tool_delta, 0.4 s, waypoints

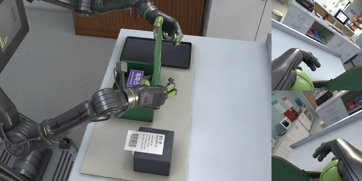R 81 724 801, 28 32 91, 95 7 -31, 45, tips 15 17 124, 24 77 125, 6 77 125, -10 41 66, -22 39 60. L 116 727 1013, -3 31 -95, -100 -8 1, 45, tips 15 -17 124, 23 -77 125, 7 -76 125, -10 -40 66, -21 -39 60. Base. Camera 925, 0 69 72, 100 -1 0

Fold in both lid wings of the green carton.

R499498498468503510499t500501501i500499500m500500500r499499501l500500500 L499502498532503490499t500500500m500500500r500500501l501500500 B500500500
